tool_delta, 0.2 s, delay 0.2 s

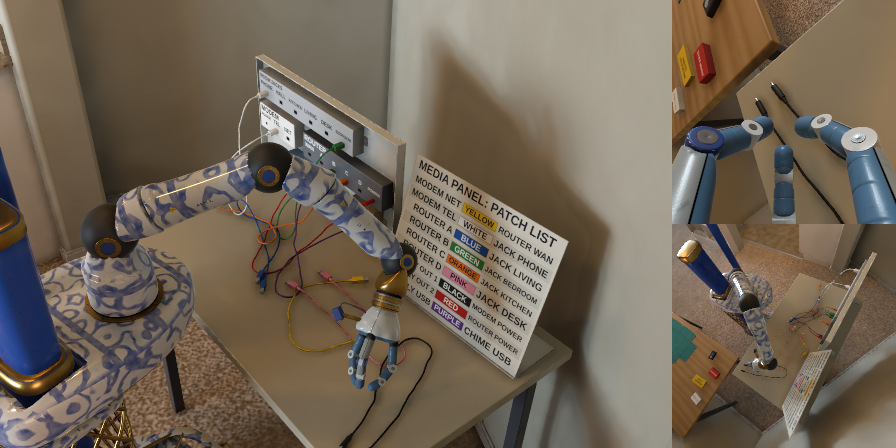R 56 1161 1021, -29 73 -62, 32 69 65, 23, tips 0 -19 147, 17 10 147, -17 10 147. Base. Camera 2030, 0 60 80, 100 0 0

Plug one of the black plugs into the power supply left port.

R483507546502512510501t500500500i500500500m500500500
